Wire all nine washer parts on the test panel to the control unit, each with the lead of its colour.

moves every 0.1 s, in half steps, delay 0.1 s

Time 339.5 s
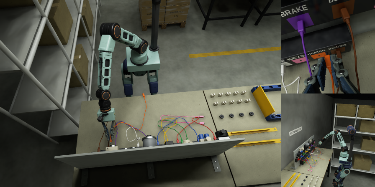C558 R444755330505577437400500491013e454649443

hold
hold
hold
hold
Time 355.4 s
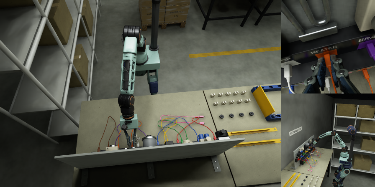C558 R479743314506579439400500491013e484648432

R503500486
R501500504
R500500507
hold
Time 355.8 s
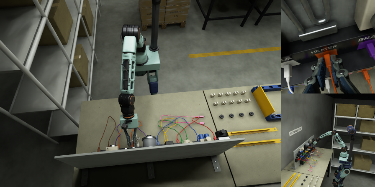C558 R479744314506577436400500491013e483646434

hold
R501498504500500500521
hold
hold
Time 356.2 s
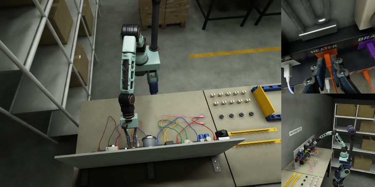C558 R479744314506577436400500491019e482646435

hold
R499500503
R498488523
R498476544500498500500
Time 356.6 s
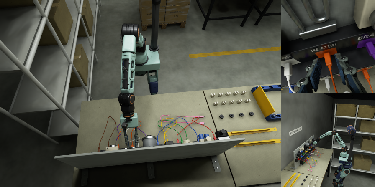C558 R479743315506577436400500491034e482645435

R502466564500494500500
R510468573500488500500
R530476571502476499500
R549484566502468499500
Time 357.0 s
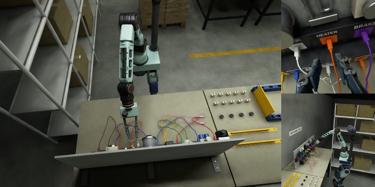C558 R480737329510576436401500484034e479638447

R569496560500460500500
R587504555500454500500
R599512547502448499500
R608518543502444499500
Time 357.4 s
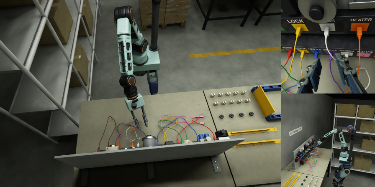C558 R497736342529577443411500455034e473634456

R610522539502442499500
R610522539500442500500e488520464
R612522538500444500500
R615522539502448499500
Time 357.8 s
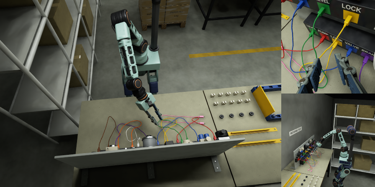C558 R521741351550577460438500421034e469638451

R612522538501454497500
R609522538499460498500
R609522538500466500500
R610522539500470500500
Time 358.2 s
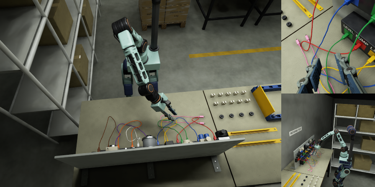C558 R546745360561577479468500405034e471643442

R609522538500474500500
R609522538499478498500
R608526536499484498500
R607530534500488500500
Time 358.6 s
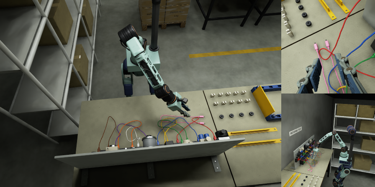C558 R570751368564577491487500401034e479648433

R600538534500492500500
R587546529500494500500
R565556522499494498500
R543562514499496498500
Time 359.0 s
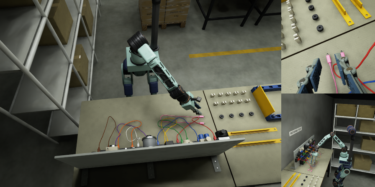C558 R591760375564577496494500400034e491654425

R521562506
R506554501
R498534501500500500500
hold
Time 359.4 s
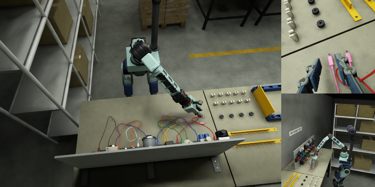C558 R595773376564577497495500400034e495663418

hold
hold
R508514497500502500496
R516530499500504500500
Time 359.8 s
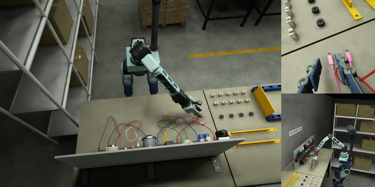C558 R595773376564577497495500400034e495664418

R518540498500504500500
R512538499500504500500
R506534498500504500500
R502530499500502500470
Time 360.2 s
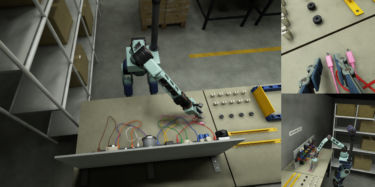C558 R599781376564577495492500400030e498669414

R502518499
hold
R500498500
hold
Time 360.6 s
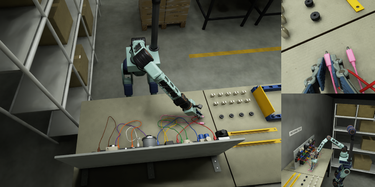C558 R599785376564577495491500400013e498672413

hold
hold
R500500500
Re484512491
Re475518488
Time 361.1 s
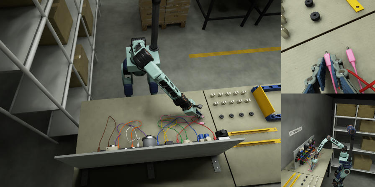C558 R599785376564577495491500400013e498672413

Re476518489
Re479518490
Re479518490
Re479518490
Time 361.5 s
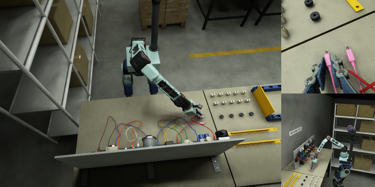C558 R599784376564577495491500400013e493675410

Re476520489
R500502500e476522489
Re476524489
Re476528489
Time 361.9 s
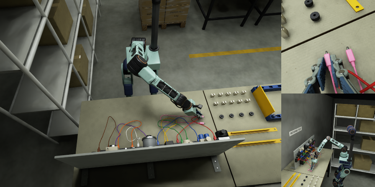C558 R599785376564577495491500400013e488680408

R499500498e473532489
Re471536488
Re468544488
Re468550488
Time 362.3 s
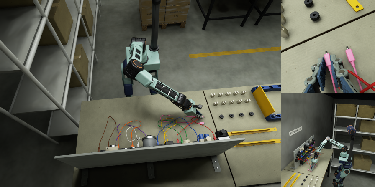C558 R599785376564577495492500400013e483687406

R499500503e466554489
R505482511e482526495
R513458523e501482504
R523438545498502501500e513440516
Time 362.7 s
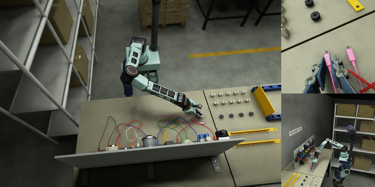C558 R599783377564576495491500400013e477696404

R527430566500504500500e522414526
R527428580499508498500e535390542
R525430584501512497500e547372560
R524430583501514497500e557364582
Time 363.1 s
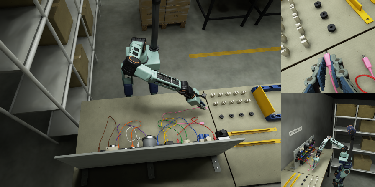C558 R604768390564576491488499401013e482677410

R522426577501516497500e559370603
R518416567501520497500e543390608
R515402552501522497500e516414600
R508396531499522496500e491438580
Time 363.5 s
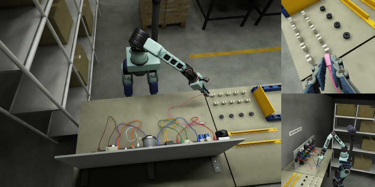C558 R609751407565574483475499403013e494648432

R503394515499522496500e476456564
R499392503499522496500e470466556
R499392496499520496500
R499394491499520496500
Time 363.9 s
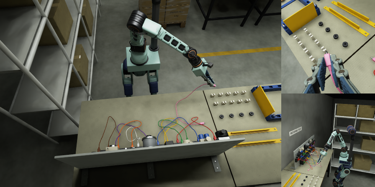C558 R610728411563572471459500409013e490637448

R498394489498522494500
R497394492497522495500
R496392491497524495500e495482547
R496390486498524497500
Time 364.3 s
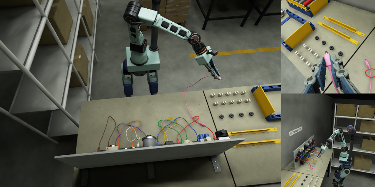C558 R609704409560570460445500417013e486632459

R494390484496522498500
R493390486496522498500
R493390486495520496500
R491394482497518495500
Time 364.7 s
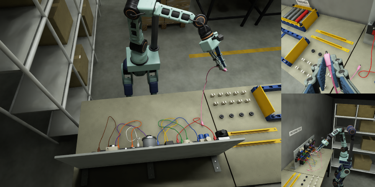C558 R608680406553568449431500428013e486629467

R489402481498518497500e520496516
R491408482496516498500e524498511
R492414484497514499500e525500505
R490420485497510499500e524502496
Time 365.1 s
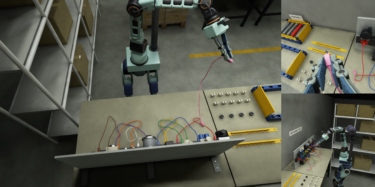C558 R606657403548566441422501437013e490628470

R492426484497508499500e520504487
R492434484e520506479
R493436486e521508477
R494440487e522510476
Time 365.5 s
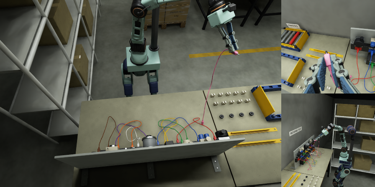C558 R604641399544565438418500442013e495629467

R495444489e526512478
R496450491e527512479
R494456492e528510484
R496472493e519506492
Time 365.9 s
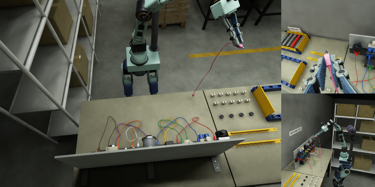C558 R602628397544565438418500442013e501632462

Re506502498
R502498499
hold
hold
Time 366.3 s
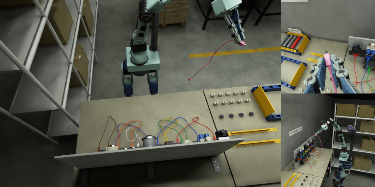C558 R602625396544565437418500442013e504632461

hold
hold
hold
hold
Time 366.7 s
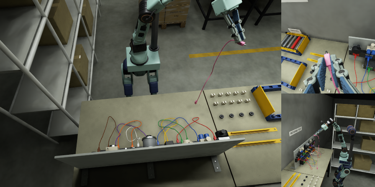C558 R602625396544565437418500442013e504632461

hold
hold
hold
hold
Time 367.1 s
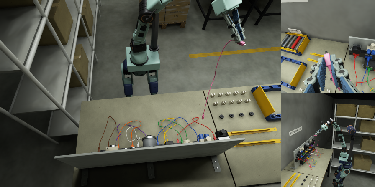C558 R602625396544564437418500442013e504632461

hold
hold
hold
hold
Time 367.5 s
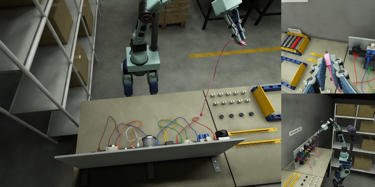C558 R602625396544564437418500442013e504632461

hold
hold
hold
hold
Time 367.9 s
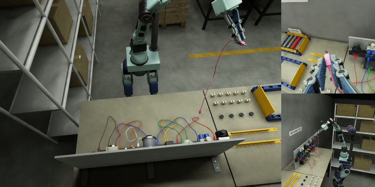C558 R602625396544564437418500442013e504632461

hold
hold
hold
hold
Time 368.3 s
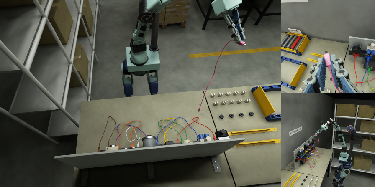C558 R602625396544564437418500442013e504632461

hold
hold
hold
hold
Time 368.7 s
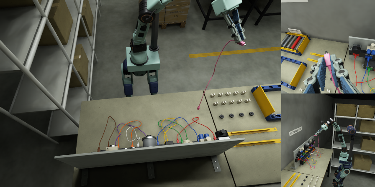C558 R602625396544564437418500442013e504632461

hold
hold
hold
hold
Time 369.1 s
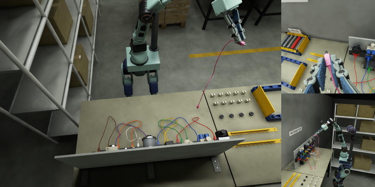C558 R602625396544564437418500442013e504632461

hold
hold
hold
hold
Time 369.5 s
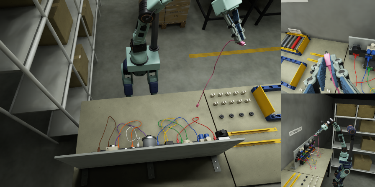C558 R602625396544564437418500442013e504632461

hold
hold
hold
hold
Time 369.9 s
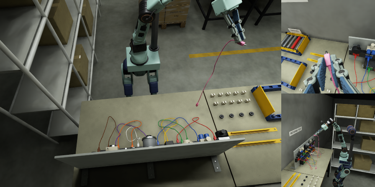C558 R602625396544564437418500442013e504632461

hold
hold
hold
hold
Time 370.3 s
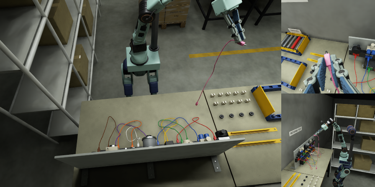C558 R602625396544564437418500442013e504632461

hold
hold
hold
hold
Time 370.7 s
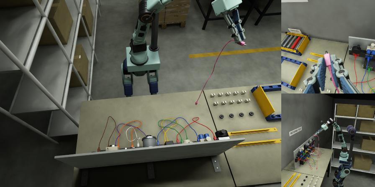C558 R602625396544565437418500442013e504632461

hold
hold
hold
hold
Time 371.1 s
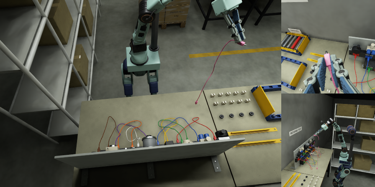C558 R602625396544565437418500442013e504632461

hold
hold
hold
hold
